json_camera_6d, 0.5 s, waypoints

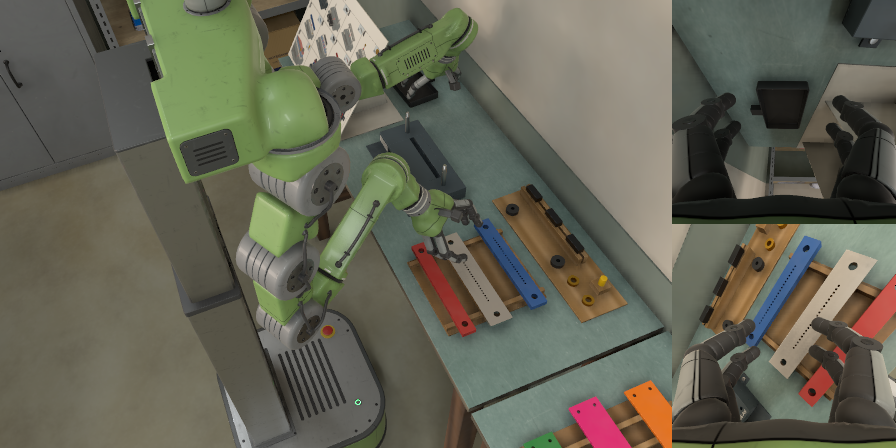R 264 29 1283, 68 46 57, -44 88 -18, 62, tips 18 -39 146, 18 39 147, -18 39 147, -18 -39 147. L 244 -374 1629, -11 24 96, -92 35 -19, 108, tips 18 62 147, 18 -62 147, -18 -62 147, -18 62 147. Base. Camera 1999, -8 -62 -78
{"right": {"position": [0.264, 0.029, 1.283], "rotation": [0.580, 0.128, -0.804, -0.441, 0.880, -0.178], "gripper": 0.062, "thumb": [0.018, -0.039, 0.146], "index": [0.018, 0.039, 0.147], "middle": [-0.018, 0.039, 0.147], "ring": [-0.018, -0.039, 0.147]}, "left": {"position": [0.244, -0.374, 1.629], "rotation": [0.385, 0.904, -0.185, -0.917, 0.351, -0.191], "gripper": 0.108, "thumb": [0.018, 0.062, 0.147], "index": [0.018, -0.062, 0.147], "middle": [-0.018, -0.062, 0.147], "ring": [-0.018, 0.062, 0.147]}, "base": [0.000, 0.000, 0.000]}

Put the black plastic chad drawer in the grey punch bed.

{"right": {"position": [0.265, 0.071, 1.273], "rotation": [0.373, 0.411, -0.832, -0.678, 0.733, 0.057], "gripper": 0.062, "thumb": [0.018, -0.039, 0.147], "index": [0.018, 0.039, 0.147], "middle": [-0.018, 0.039, 0.147], "ring": [-0.018, -0.039, 0.147]}, "left": {"position": [0.246, -0.367, 1.642], "rotation": [0.386, 0.905, -0.177, -0.916, 0.355, -0.187], "gripper": 0.108, "thumb": [0.018, 0.062, 0.147], "index": [0.018, -0.062, 0.147], "middle": [-0.018, -0.062, 0.147], "ring": [-0.018, 0.062, 0.147]}, "base": [0.000, 0.000, 0.000]}
